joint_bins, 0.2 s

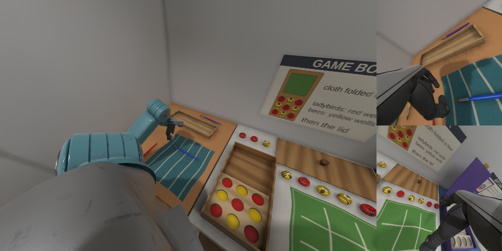R joints 76 18 -44 103 34 -110 50, 571 -101 207, 0 0 -100, 100 0 0, 96, tips 15 -12 123, 21 106 124, 4 106 125. L joints -12 35 47 130 29 -103 36, 305 535 52, -9 -8 -99, -61 -78 12, 13, tips 18 -27 106, 18 -67 108, 6 -43 74. Torso joints 239. Base. Head 60 38. Camera 140 74 505, 39 68 -62, 86 -50 0

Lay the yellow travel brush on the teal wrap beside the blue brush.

128 128 128 128 128 128 128 255 128 128 128 128 128 128 128 128 128 129 128 135 118 116 127 137 35 128 128 128 128 128 128 128 128 128 128 128 128 128 128 128
